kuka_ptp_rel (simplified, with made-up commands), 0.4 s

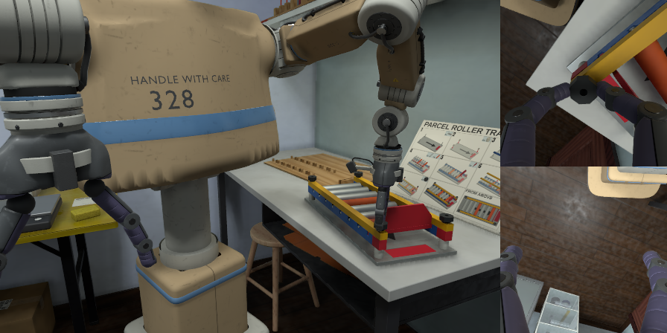R joints 133 41 -128 140 -61 14 92, 270 -278 245, 0 0 -100, 0 100 0, 126, tips 0 -74 146, 0 74 147. L joints 104 -13 134 130 50 -12 95, 246 368 101, -2 -2 -100, -37 93 -1, 22, tips 0 20 146, 0 -19 146. Torso joints 575. Base. Camera 605 -340 428, -73 64 -24, 66 75 -3

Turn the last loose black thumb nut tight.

R: PTP_REL {A1 0.09, A2 0.02, A3 0.03, A4 0.00, A5 -0.02, A6 0.11, A7 -0.01}
L: PTP_REL {A1 -1.13, A2 -3.07, A3 -1.59, A4 -0.40, A5 0.78, A6 0.58, A7 -42.46}
L: GRIP(7.6)
